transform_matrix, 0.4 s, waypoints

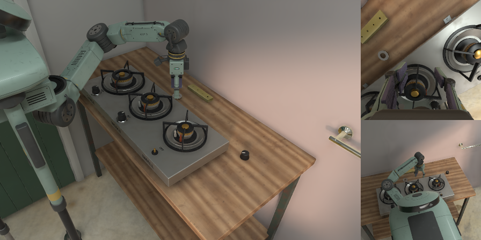R 666 -151 164, 0 0 -100, -61 -79 1, 64. Base. Camera 68 -924 840, 47 59 -65, 79 -62 1
matrix: 0.792 -0.611 -0.003 0.666 -0.611 -0.792 -0.005 -0.151 0.001 0.006 -1.000 0.164; gripper: 0.064
base: 0.000 0.000 0.000

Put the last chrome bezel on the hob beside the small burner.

matrix: 0.854 -0.520 -0.002 0.756 -0.520 -0.854 0.002 -0.039 -0.002 0.000 -1.000 0.127
